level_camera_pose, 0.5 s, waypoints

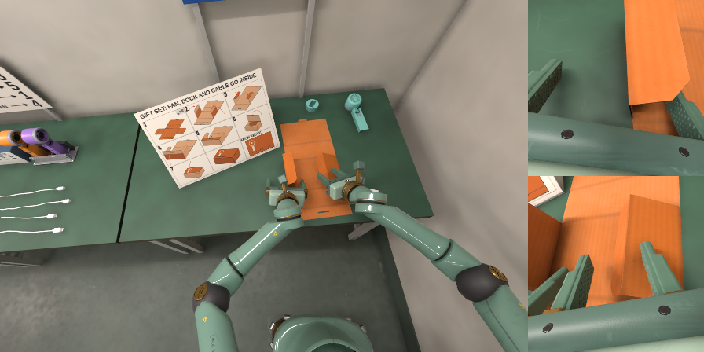R 180 757 359, -38 57 73, 92 16 35, 52. L 32 784 342, 0 61 79, 100 5 -4, 110. Base. Camera 804, -5 90 43, 100 6 0
R545689340462557573592516535052 L508696335500561579600505496110 B500500500

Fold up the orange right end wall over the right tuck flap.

R544690340462558572592516536052 L508698335499562578600507495110
